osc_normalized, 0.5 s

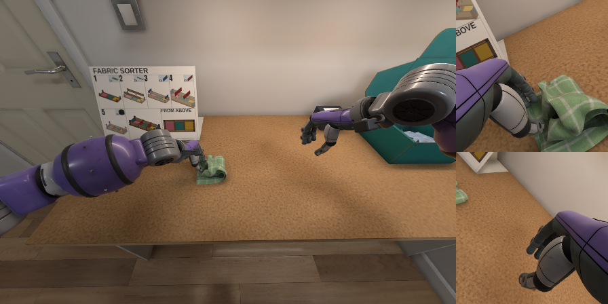R 503 -241 163, 1 0 -100, 94 35 1, 32, tips 15 23 124, 21 70 125, 4 70 125, -13 71 121. L 543 100 31, 1 -23 -97, -100 -1 0, 28, tips 15 -25 125, 21 -69 126, 4 -68 125, -12 -69 122. Base. Head 0 46. Camera 186 0 463, 70 0 -72, 0 -100 0

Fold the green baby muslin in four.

[0.000, 0.000, 0.000, 0.000, 0.000, 0.000, 0.33, 0.000, 0.000, 0.000, 0.000, 0.000, 0.000, 0.000, 0.000, 0.000, 0.000, 0.000, 0.000, -0.007, -0.100, -0.033, 0.385, 0.010, 0.001, 0.42, 0.000, 0.000, 0.000, 0.000, 0.000, 0.000, 0.000, 0.000, 0.000, 0.000, 0.000, 0.000, 0.000, 0.000, 0.000, 0.000, 0.000]
